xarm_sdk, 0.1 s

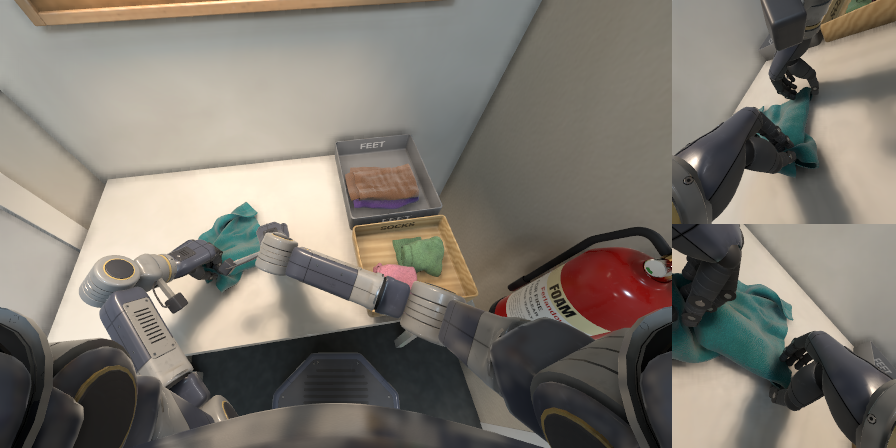R 432 173 834, 3 2 -100, 93 38 3, 44, tips 15 17 124, 21 76 125, 4 76 125, -13 77 122, -28 79 109. L 362 300 868, 5 -4 -100, -85 52 -7, 2, tips 17 -35 126, 21 -52 126, 4 -54 125, -13 -48 122, -28 -49 109. Base. Head 0 58. Camera 102 1 1507, 53 0 -85, 0 -100 0
right.set_servo_cartesian([432.2, 173.0, 834.3, 178.2, -0.3, 112.3])
right.set_gripper_position(388)
right.move_thumb(14.9, 17.2, 124.2)
right.move_index(20.7, 75.8, 125.0)
right.move_middle(4.0, 76.3, 125.2)
right.move_ring(-12.6, 77.1, 121.6)
right.move_little(-27.9, 78.8, 109.2)
left.set_servo_cartesian([362.4, 300.0, 867.8, -176.2, -0.2, -121.6])
left.set_gripper_position(21)
left.move_thumb(17.3, -35.5, 125.5)
left.move_index(21.5, -51.9, 126.1)
left.move_middle(3.9, -54.0, 125.4)
left.move_ring(-12.8, -47.8, 121.7)
left.move_little(-28.0, -48.7, 109.5)
base.move(0.0, 0.0, 0.0)
head.move(-0.1, 58.0)

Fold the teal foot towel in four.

right.set_servo_cartesian([432.1, 173.8, 821.6, 178.1, -0.3, 112.3])
right.move_thumb(15.0, 17.0, 124.2)
right.move_index(20.6, 75.9, 124.9)
right.move_middle(4.0, 76.3, 125.1)
right.move_ring(-12.6, 77.2, 121.6)
right.move_little(-27.9, 79.0, 109.2)
left.set_servo_cartesian([362.3, 300.0, 867.9, -176.2, -0.2, -121.6])
left.set_gripper_position(0)
left.move_thumb(17.4, -57.4, 117.6)
left.move_index(19.7, -39.1, 121.2)
left.move_middle(4.3, -49.1, 123.2)
left.move_ring(-12.5, -47.2, 121.6)
base.move(0.0, -0.1, 0.0)
